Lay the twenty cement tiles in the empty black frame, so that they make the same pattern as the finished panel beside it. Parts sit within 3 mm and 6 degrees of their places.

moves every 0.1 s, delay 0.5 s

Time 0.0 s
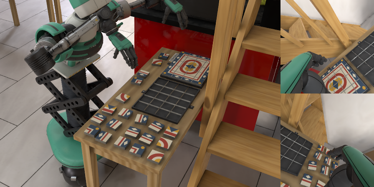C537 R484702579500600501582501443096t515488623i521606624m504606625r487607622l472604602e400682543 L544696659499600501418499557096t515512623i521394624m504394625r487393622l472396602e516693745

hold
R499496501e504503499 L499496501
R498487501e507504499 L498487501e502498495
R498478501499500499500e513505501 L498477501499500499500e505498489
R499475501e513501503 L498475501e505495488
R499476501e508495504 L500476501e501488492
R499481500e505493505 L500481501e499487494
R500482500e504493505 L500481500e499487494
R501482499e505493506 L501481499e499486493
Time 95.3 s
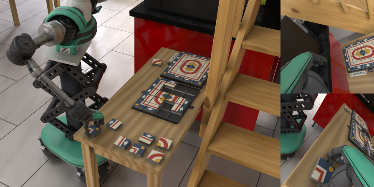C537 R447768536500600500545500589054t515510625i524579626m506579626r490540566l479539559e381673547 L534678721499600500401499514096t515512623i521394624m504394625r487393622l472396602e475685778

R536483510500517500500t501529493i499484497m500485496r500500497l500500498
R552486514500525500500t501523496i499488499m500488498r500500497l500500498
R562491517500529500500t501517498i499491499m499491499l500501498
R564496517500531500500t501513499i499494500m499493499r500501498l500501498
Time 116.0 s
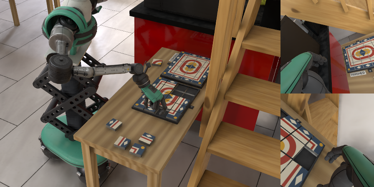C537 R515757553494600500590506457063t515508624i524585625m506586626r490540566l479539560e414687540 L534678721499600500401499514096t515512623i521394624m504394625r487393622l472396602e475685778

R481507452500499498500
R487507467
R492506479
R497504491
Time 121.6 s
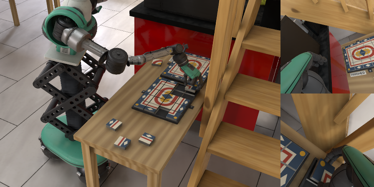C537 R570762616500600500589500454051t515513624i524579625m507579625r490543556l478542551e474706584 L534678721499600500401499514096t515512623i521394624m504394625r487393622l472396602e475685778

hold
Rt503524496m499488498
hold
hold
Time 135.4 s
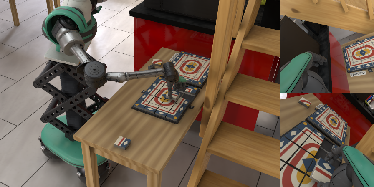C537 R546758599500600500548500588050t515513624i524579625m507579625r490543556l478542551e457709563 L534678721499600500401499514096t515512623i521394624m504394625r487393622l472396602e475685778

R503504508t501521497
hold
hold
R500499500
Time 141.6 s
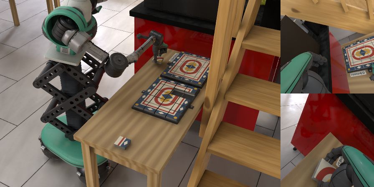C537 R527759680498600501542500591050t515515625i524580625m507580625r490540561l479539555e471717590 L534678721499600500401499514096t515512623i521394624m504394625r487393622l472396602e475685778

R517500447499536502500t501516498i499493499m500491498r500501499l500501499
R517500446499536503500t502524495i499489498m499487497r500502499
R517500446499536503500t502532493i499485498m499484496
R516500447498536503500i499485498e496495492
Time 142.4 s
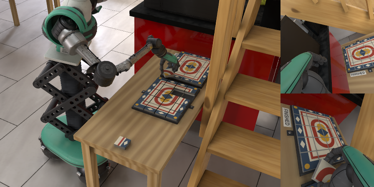C537 R541757639494600504598505520051t515514624i524579625m506579625r490543557l478541552e460716571 L534678721499600500401499514096t515512623i521394624m504394625r487393622l472396602e475685778

R509507474498518502500t502523496i499490499m499488497
R505506484499511501500t501522496
R502503493499505500500t501521496m500489497
R500501497
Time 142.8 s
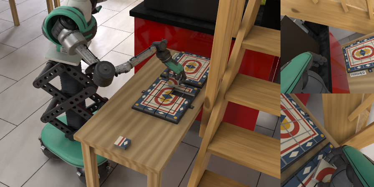C537 R548759617493600505594508468050t515514624i524579625m507579625r490543556l478542551e460715570 L534678721499600500401499514096t515512623i521394624m504394625r487393622l472396602e475685778

hold
Rt501524496i500489499m500487497
Rt501526495i499488498
Rt502527495i499488498m499486497
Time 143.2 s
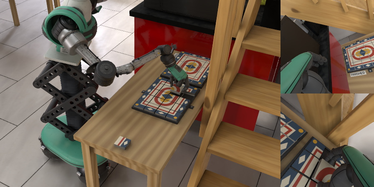C537 R550761610492600505588510454051t515514624i523579626m506579625r489543556l478542551e461715571 L534678721499600500401499514096t515512623i521394624m504394625r487393622l472396602e475685778

Rt502526495
hold
Rt502525495m500487496
hold
R500500500t501524496i500489499m500488497
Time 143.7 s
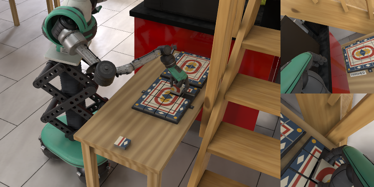C537 R550761610492600504588509454051t515514624i524579625m507579625r489543556l478542551e461715571 L534678721499600500401499514096t515512623i521394624m504394625r487393622l472396602e475685778

R501502501499500501500
R502505501497499502500
R502508501
R500509500499500501500t502523496i499490498
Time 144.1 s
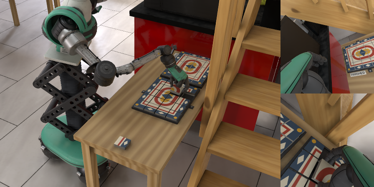C537 R550761610492600504588509454051t515513624i524579625m506579625r489543556l478542551e461715571 L534678721499600500401499514096t515512623i521394624m504394625r487393622l472396602e475685778

R499508500t502522496m499489497
R500504500t501521497i499491499
R500502500t501522496
Rt502524496i499490499m500488497
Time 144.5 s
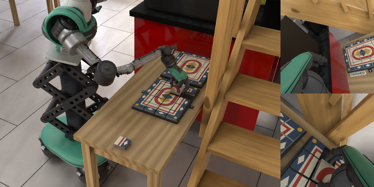C537 R551762611490600502589510455051t514513624i524579626m507579625r489543556l478542551e462715573 L534678721499600500401499514096t515512623i521394624m504394625r487393622l472396602e475685778

Rt502525496i499489499
Rt502526495
Rt501519497i499491499m500490498
Rt500506500i500497500m500497500
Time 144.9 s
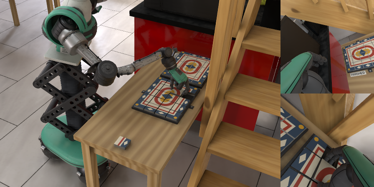C537 R551765611490599502588510454051t515513624i524579625m506579625r489543556l478542551e462716574 L534678721499600500401499514096t515512623i521394624m504394625r487393622l472396602e475685778

R499501500t500499500i500501500m500501500
Rt500499500i500501500m500501500
R499499500t500498500i500502500m500502500
R500492500t500498500i500502500m500502500
R499483499t500495500i500505500m500505500r500499501l500499501e502492495
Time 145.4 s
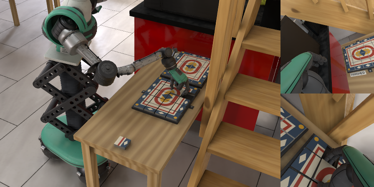C537 R551765611490599502588510454051t515513624i524579626m507579626r489543556l478542551e462716573 L534678721499600500401499514096t515512623i521394624m504394625r487393622l472396602e475685778

R495479493t500497500i500504500m500504500r500499502
R488482484r500498506l501498505
R477486470500500499500r500499504l501499504
R466491456l501499506
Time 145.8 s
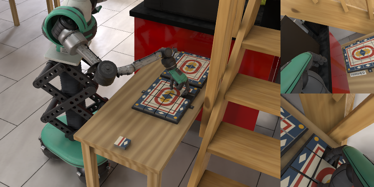C537 R551765611489599502588510454056t515511625i524582626m507582626r489543556l478542551e462716573 L534678721499600500401499514096t515512623i521394624m504394625r487393622l472396602e475685778

R460495448500499498500r501498503
R458498446r501498503l501499504e447482459
R457500446500500499500r500499503l500500502
R458500445500500499500l500500501
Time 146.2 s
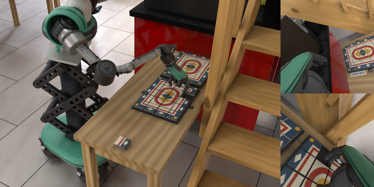C537 R546757604490600502589509454063t515508624i524585626m507585626r490541561l478540555e458713566 L534678721499600500401499514096t515512623i521394624m504394625r487393622l472396602e475685778

R458499446500500499500r500501501
R458499446500500499500r500501501
R458502446499500498500r500501501
R458505445
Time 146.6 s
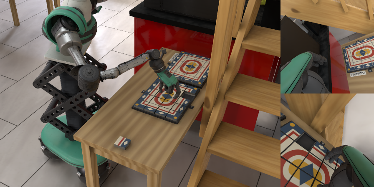C537 R532756585493600502589507455063t515508624i524585626m507585626r490539563l479539559e437707549 L534678721499600500401499514096t515512623i521394624m504394625r487393622l472396602e475685778

R457506445500499499500r500500501
R458506445500499499500
R458507445500500498500
R459507447500500498500e476467509
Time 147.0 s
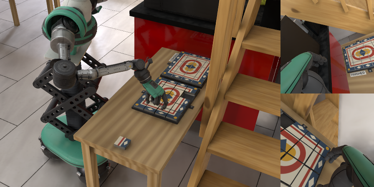C537 R516756563495600502589505455063t515508624i524585626m507585626r490540565l478539559e415691541 L534678721499600500401499514096t515512623i521394624m504394625r487393622l472396602e475685778

R463507453e482476508
R469507461500500499500e489484506
R478507472
R487506482
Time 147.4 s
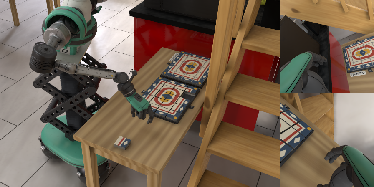C537 R497759537498600501590502456063t515508624i524585626m507585626r490540566l478539559e400672541 L534678721499600500401499514096t515512623i521394624m504394625r487393622l472396602e475685778

R494504492
hold
hold
hold
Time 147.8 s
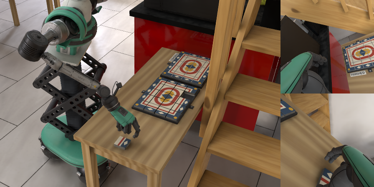C537 R484762521500600501590501456063t515508624i524585626m507585626r490540566l478539559e395664544 L534678721499600500401499514096t515512623i521394624m504394625r487393622l472396602e475685778

R501503501
R501507500
R501510500499500500500
R500511500t500503500i500498500m500497500
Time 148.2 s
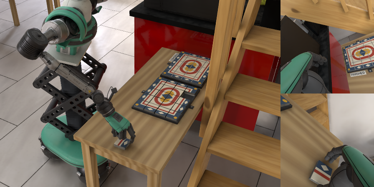C537 R483763519499600501590501456063t515508624i524585626m507585626r490540566l478539559e395664544 L534678721499600500401499514096t515512623i521394624m504394625r487393622l472396602e475686778

R500509501t500505500i500496500m500495500
R500505500m500495500
Rt500504500i500496500m500494500
Rt500504500i500495500
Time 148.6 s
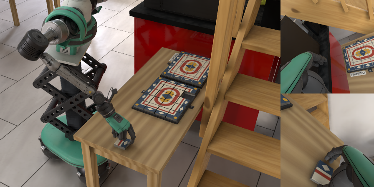C537 R483766519499600501590501456063t515508624i524585626m507585626r490540566l478539559e396666543 L534678721499600500401499514096t515512623i521394624m504394625r487393622l472396602e475686778

Rt501507500i500497500m500496499
R500497500t502523497i499490499m499490497r500501498l501500498
R500491500t503538490i498483497m499483494r500500497
R501483501t503541488i498480496m499480494r500500497l501500497
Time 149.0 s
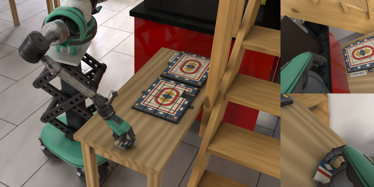C537 R483768519500600500590500456054t515512625i524581626m507580626r490540566l478539559e396667543 L534678721499600500401499514096t515512623i521394624m504394625r487393622l472396602e475685778

R506480507i498478495m499478493r500500497
R514480515t502536490i499480496m500480494r500500497l501500498
R528482528501500500500t502531492i499484497m500483495r500500497l500500498
R539485540501500501500t501524495i499488498m500487497r500500497l500500498
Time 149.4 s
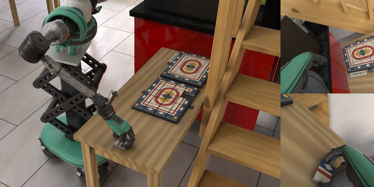C537 R483767519499600500590501456051t515514625i524580626m506579625r490540564l479539558e396666543 L534678721499600500401499514096t515512623i521394624m504394625r487393622l472396602e475686778

R547491547501500502500t501517497i499492499m499490498l500500498
R549496549t501513498i499494499m499492498r500501497l500501498
R550499550501501501500t500510499i500495500m500494499l500501498
R550499550t500512499m500493499l500501498
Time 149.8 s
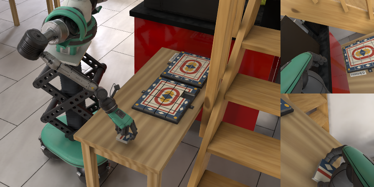C537 R489759524499600500590501455050t515514625i524579625m507579625r490540561l479539555e396665543 L534678721499600500401499514096t515512623i521394624m504394625r487393622l472396602e475685778

R549499550501500501500t501519497i500491499m500490498r499501499l500501499
R549500550501500501500t502529495i499487498m500486497r499502499e552548512
R549500550501501501500t502531493i499486497m500485496e556541519
R549499551500501501500t502530494l500501499e558535525
